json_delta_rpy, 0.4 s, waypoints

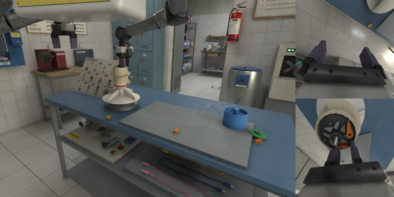R 491 109 268, 1 0 -100, 92 -38 1, 30. L 289 344 375, 0 0 -100, 0 -100 0, 94. Base. Camera -438 -314 404, 90 27 -33, 29 -96 1

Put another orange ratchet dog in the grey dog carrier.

{"right": {"position": {"x": -0.1, "y": 0.2, "z": -0.3}, "rotation": {"roll": 0.3, "pitch": 0.2, "yaw": 0.0}, "grip": 0.48}, "left": {"position": {"x": 0.0, "y": 0.3, "z": 0.1}}, "base": {"forward": 0.0, "left": 0.1, "turn_left": 0.0}}
